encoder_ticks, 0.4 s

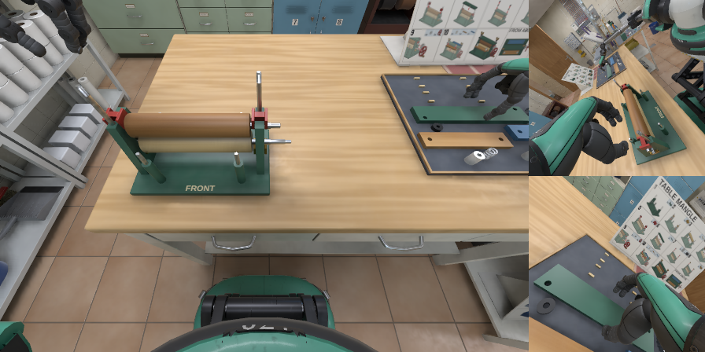R joints 79 82 -65 79 90 -52 -5, 579 -539 49, 1 0 -100, 100 1 1, 62, tips 15 8 124, 24 85 125, 6 85 125, -10 40 66, -22 39 59. L joints 106 74 -64 101 131 -91 -46, 446 262 254, -2 -10 -100, -12 99 -9, 35, tips 15 -22 124, 24 -72 125, 6 -72 125, -10 -40 66, -21 -40 59. Torso joints 157. Base. Head 0 46. Camera 180 0 379, 50 0 -86, 0 -100 0
2943,2977,1313,2946,3067,1455,1993,62,15,8,124,24,85,125,6,85,125,-10,40,66,-22,39,59,3259,2894,1319,3192,3536,1013,1530,35,15,-22,124,24,-72,125,6,-72,125,-10,-40,66,-21,-40,59,157,0,0,2048,2048,2571

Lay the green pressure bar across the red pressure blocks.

2912,2971,1301,2942,3063,1498,1993,62,15,8,124,24,85,125,6,84,125,-10,40,66,-21,39,59,3259,2894,1319,3192,3536,1013,1530,35,15,-22,124,24,-72,125,7,-71,125,-10,-40,66,-21,-40,59,157,0,0,2048,2048,2571
